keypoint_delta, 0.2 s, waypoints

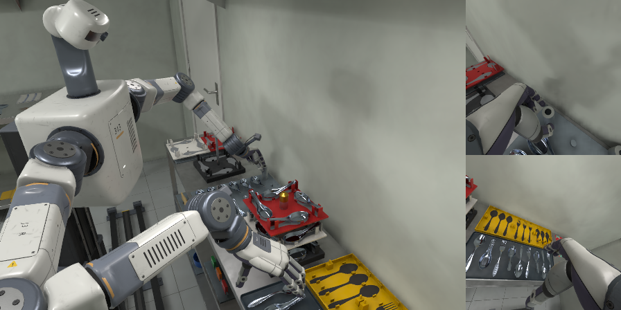R 44 557 492, 0 100 0, 100 0 -4, 96, tips 15 -12 123, 21 106 124, 4 106 125, -13 107 122, -28 104 102. L 97 771 1350, 49 87 -9, -18 0 -98, 24, tips 15 -19 124, 15 -74 125, 6 -44 74, -10 -40 66, -21 -39 59. Base. Camera 847, -3 46 89, 100 5 0

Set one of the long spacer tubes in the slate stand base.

R499499500 L505510499500499497502499506t500500500i500500500m500500500r500500500l500500500 B500500500
